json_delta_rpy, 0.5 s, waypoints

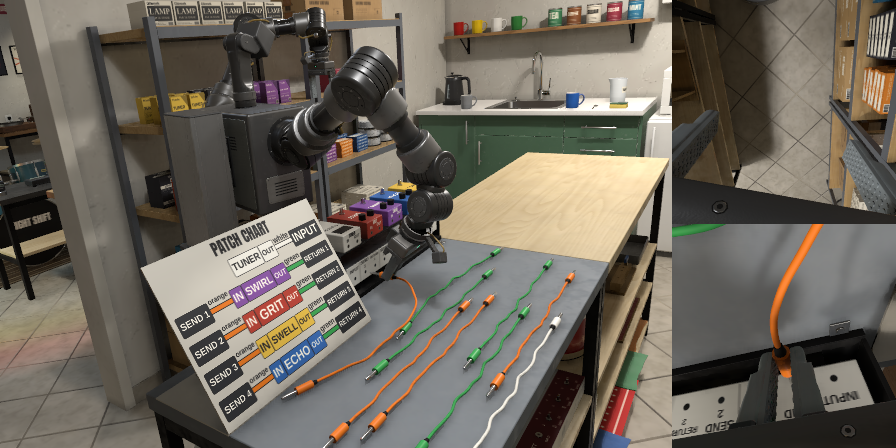R 85 -533 64, -15 51 -85, -96 -28 0, 13. L 528 285 404, 0 0 -100, 0 100 0, 110. Base. Camera -679 -1401 576, 55 77 -31, 79 -60 -9

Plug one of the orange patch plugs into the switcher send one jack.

{"right": {"position": {"x": -4.0, "y": 18.0, "z": -0.7}, "rotation": {"roll": 0.0, "pitch": 0.1, "yaw": 0.0}, "grip": 0.00}, "left": {"position": {"x": 0.1, "y": -0.1, "z": 0.0}}}
